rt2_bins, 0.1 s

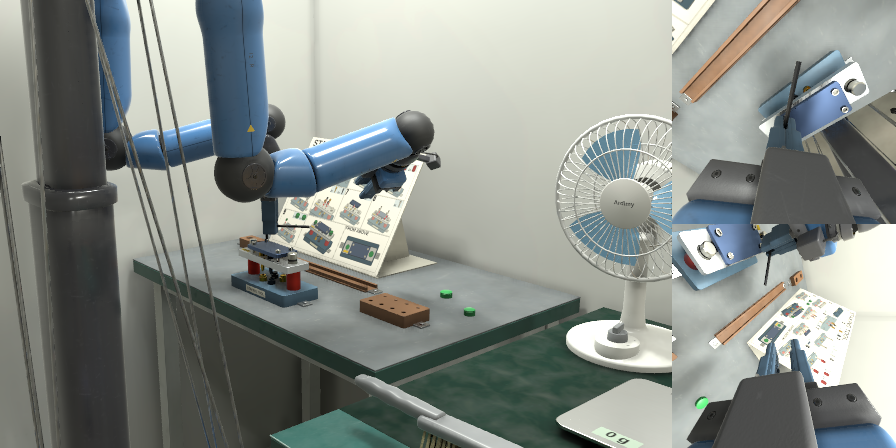R 439 -115 226, 21 79 -57, 15 56 82, 20. L 326 59 128, 1 -1 -100, -75 -67 0, 4. Base. Camera -602 -1268 511, 62 75 -23, 77 -64 0

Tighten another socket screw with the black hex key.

0 128 128 128 128 128 128 200 128 128 128 129 129 118 255 128 128 128
